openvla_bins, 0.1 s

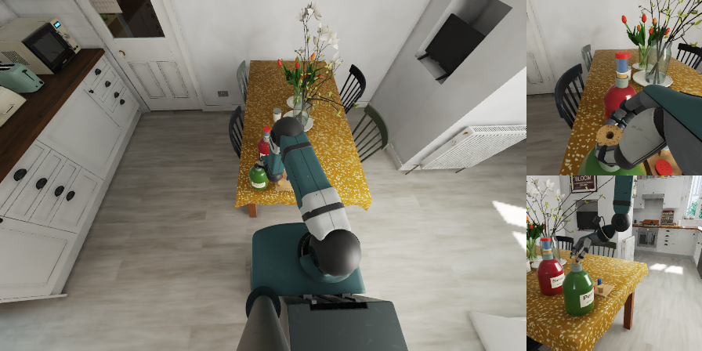R -30 -75 1080, -60 14 79, 41 -79 45, 27, tips 15 23 124, 22 64 126, 4 65 125. Camera 1150, 0 -50 -87

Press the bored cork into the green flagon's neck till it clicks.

128 128 128 128 128 128 33 128 128 128 128 128 128 128 128 128
